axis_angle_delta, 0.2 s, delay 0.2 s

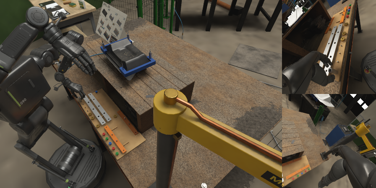R 429 71 639, 0 0 -100, 100 0 0, 96, tips 15 -12 123, 21 106 124, 4 106 125, -13 107 122, -28 104 102. L 37 334 51, -1 0 -100, -99 -15 1, 32, tips 15 -23 125, 23 -70 126, 7 -70 125, -10 -40 66, -22 -39 60. Base. Camera 885 -399 1090, -27 63 -73, 94 33 -5

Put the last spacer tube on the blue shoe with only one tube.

right position: 0.0 0.0 0.0; rotation: 0.00 1.00 -0.03 0.1
left position: 0.0 0.0 0.0; rotation: 0.94 -0.31 -0.13 0.1; gripper: 1.9; thumb: 0.0 -0.7 0.0; index: 0.0 0.8 0.0; middle: 0.0 0.6 0.0; ring: 0.0 0.0 -0.1; little: 0.1 0.0 -0.1
base: 0.0 0.0 0.0
